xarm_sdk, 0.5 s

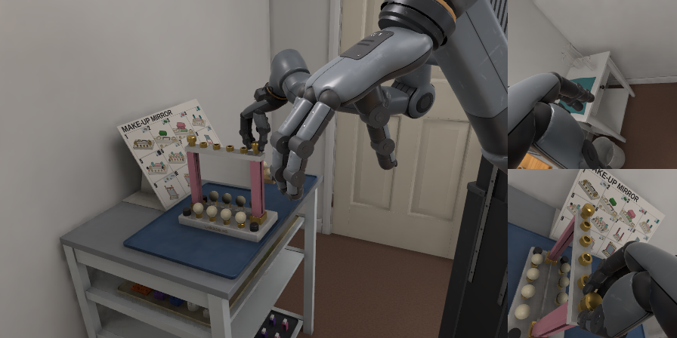R 381 -353 1035, 0 0 -100, 43 -91 0, 18, tips 16 29 123, 25 63 124, 6 64 125, -14 43 56. L 453 203 1198, 0 0 -100, -100 0 0, 96, tips 17 13 122, 29 -106 123, 6 -107 125, -18 -107 121. Camera 627 522 1346, -24 -89 -38, -96 28 -4
right.set_servo_cartesian([381.1, -353.5, 1035.4, -179.9, -0.2, 25.2])
right.set_gripper_position(161)
right.move_thumb(16.3, 29.2, 123.3)
right.move_index(25.0, 63.4, 124.2)
right.move_middle(5.6, 64.3, 124.8)
right.move_ring(-13.5, 42.6, 56.4)
left.set_servo_cartesian([452.6, 203.4, 1198.5, -180.0, 0.1, -90.0])
left.set_gripper_position(850)
left.move_thumb(16.9, 12.7, 122.0)
left.move_index(29.1, -106.0, 123.5)
left.move_middle(5.6, -106.9, 124.6)
left.move_ring(-18.0, -107.0, 121.0)

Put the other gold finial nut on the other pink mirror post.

right.set_servo_cartesian([381.7, -352.7, 1035.6, -180.2, 0.3, 14.2])
right.set_gripper_position(202)
right.move_thumb(16.0, 26.5, 123.9)
right.move_index(25.0, 66.0, 124.5)
right.move_middle(5.6, 67.5, 125.1)
right.move_ring(-13.5, 42.6, 56.1)
left.set_servo_cartesian([452.7, 203.2, 1198.4, -180.0, 0.0, -89.9])
